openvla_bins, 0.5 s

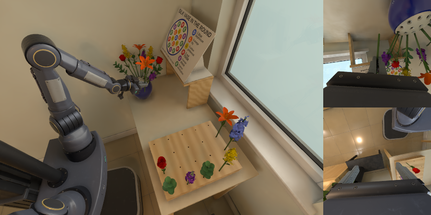R -133 343 244, 5 63 78, -20 -75 63, 110. L -101 -144 929, 67 -15 73, -54 -76 35, 5. Base. Camera 806, -6 -63 -77

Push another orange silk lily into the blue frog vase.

128 128 128 128 128 128 255 110 70 177 133 105 106 0 128 128 128
